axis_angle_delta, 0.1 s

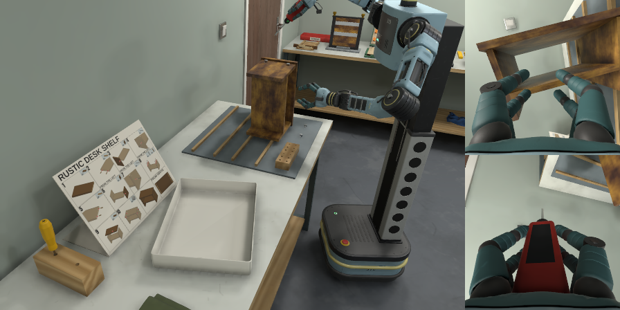R 457 -437 515, 74 -6 -67, 8 100 0, 35, tips 19 -27 129, 19 24 129, -19 25 130, -19 -24 130. L 434 9 247, 76 -64 -13, 2 21 -98, 39, tips 19 28 131, 19 -27 131, -19 -27 131, -19 27 131. Base. Camera 711 1585 869, 2 -86 -52, -100 -3 1

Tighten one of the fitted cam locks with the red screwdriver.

right position: 0.0 0.0 0.1; rotation: -0.92 0.39 0.02 0.1; gripper: 2.0; thumb: 0.0 3.1 -1.4; index: 0.1 -4.5 -3.0; middle: 0.1 -4.4 -2.6; ring: 0.1 4.4 -2.8
left position: 0.4 0.5 -1.3; rotation: 0.79 -0.60 0.11 20.4; index: 0.0 0.0 0.0; middle: 0.0 0.0 0.0; ring: 0.0 0.0 0.0
base: 0.0 0.0 0.0
